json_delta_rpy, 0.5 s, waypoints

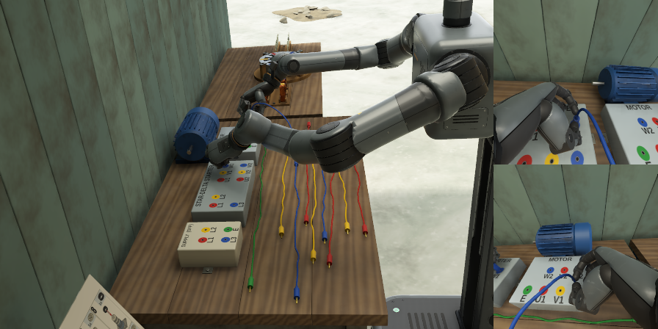R 614 -308 94, 4 65 -76, 97 -21 -13, 0, tips 17 37 108, 25 54 109, 6 44 75, -13 40 66. L 668 -57 82, 4 -65 -76, -97 -21 14, 4, tips 14 -31 107, 25 -58 110, 6 -45 64, -14 -43 56. Base. Camera 359 1354 814, 15 -87 -47, -99 -12 -10

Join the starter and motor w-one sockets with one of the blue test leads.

{"right": {"position": {"x": -0.3, "y": 0.1, "z": -23.8}, "rotation": {"roll": 0.0, "pitch": 0.1, "yaw": 0.0}, "thumb": {"thumb_x": 5.8, "thumb_y": 28.5, "thumb_z": -19.2}, "index": {"index_x": -2.0, "index_y": -25.9, "index_z": -22.8}, "middle": {"middle_x": 0.0, "middle_y": 0.0, "middle_z": -3.0}, "ring": {"ring_x": 0.0, "ring_y": 0.0, "ring_z": -3.0}}, "left": {"position": {"x": -0.5, "y": -0.3, "z": 1.3}, "rotation": {"roll": 0.2, "pitch": 0.0, "yaw": 0.0}, "grip": 0.06, "thumb": {"thumb_x": 3.1, "thumb_y": 0.1, "thumb_z": 0.0}, "index": {"index_x": 0.3, "index_y": -4.5, "index_z": -0.7}, "middle": {"middle_x": 0.0, "middle_y": 0.0, "middle_z": 6.2}, "ring": {"ring_x": 0.0, "ring_y": 1.2, "ring_z": 5.2}}, "base": {"forward": -0.1, "left": 0.0, "turn_left": 0.0}}
